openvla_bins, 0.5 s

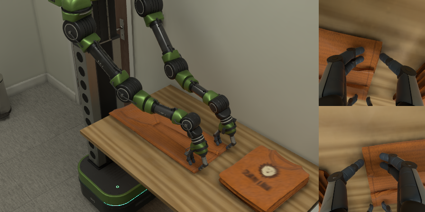R 176 281 1848, -6 78 62, -68 -49 54, 34, tips 0 -26 145, 12 25 146, -12 25 146. L 327 197 1967, -7 78 62, 76 44 -47, 34, tips 0 26 145, 12 -25 147, -12 -25 146. Base. Camera 2109, 0 -82 -58

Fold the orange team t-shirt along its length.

128 136 133 128 127 129 69 128 128 128 128 128 128 128 128 128 128 136 134 128 128 128 68 128 128 128 128 128 128 128 128 128 128 128 128
